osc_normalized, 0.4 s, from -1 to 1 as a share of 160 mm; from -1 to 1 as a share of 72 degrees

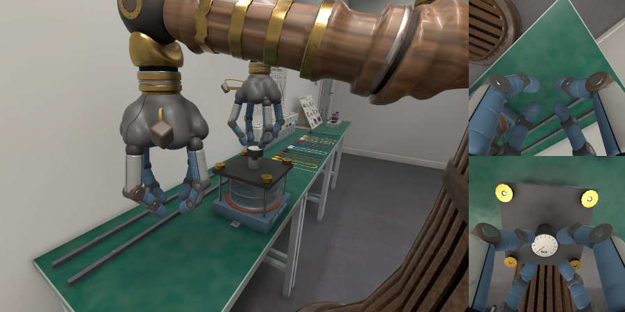R 433 -1 1037, 0 0 -100, -66 -75 0, 55, tips 0 -38 178, 37 -3 178, 2 37 177, -37 1 178. L 422 334 1005, 0 0 -100, -8 100 0, 38, tips 0 29 179, 28 1 179, 0 -28 178, -29 0 179. Camera 155 545 1205, 51 -79 -34, -84 -55 1

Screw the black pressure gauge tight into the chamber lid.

[-0.105, -0.404, 0.254, 0.002, -0.003, 0.000, 0.19, 0.000, -0.070, 0.001, 0.066, 0.012, 0.001, -0.006, 0.069, 0.007, -0.066, -0.007, 0.001, 0.000, 0.000, 0.000, 0.000, 0.000, 0.000, 0.61, 0.000, 0.000, 0.000, 0.000, 0.000, 0.000, 0.000, 0.000, 0.000, 0.000, 0.000, 0.000]
